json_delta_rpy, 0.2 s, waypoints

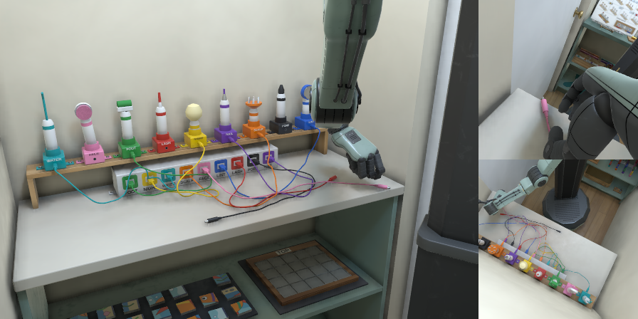R 193 -563 33, -13 -24 -96, -88 48 0, 15, tips 22 32 129, 23 80 131, 8 53 89, -14 49 80. Base. Camera -127 633 533, 51 -79 -35, -84 -54 -2

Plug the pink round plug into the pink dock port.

{"arm": {"position": {"x": 1.2, "y": -6.7, "z": -17.9}, "rotation": {"roll": 0.0, "pitch": 0.1, "yaw": 1.8}, "thumb": {"thumb_x": 0.0, "thumb_y": -0.2, "thumb_z": 0.0}, "index": {"index_x": -0.3, "index_y": 0.0, "index_z": -0.1}, "middle": {"middle_x": 0.0, "middle_y": 0.0, "middle_z": 0.1}, "ring": {"ring_x": 0.0, "ring_y": 0.0, "ring_z": 0.1}}}
